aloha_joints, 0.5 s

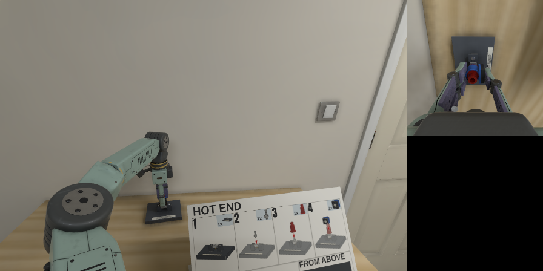R joints -35 108 104 58 67 88 -114, 877 73 879, 0 -1 -100, -100 -6 0, 35. Torso joints 602. Base. Camera 248 -12 1373, 93 -12 -34, -13 -99 0
[-0.609, 1.888, 1.822, 1.014, 1.165, 1.534, -1.985, 0.29, 0.602, 0.000, 0.000, 0.000]

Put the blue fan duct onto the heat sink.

[-0.612, 1.887, 1.821, 1.018, 1.165, 1.531, -1.977, 0.40, 0.602, 0.000, 0.000, 0.000]
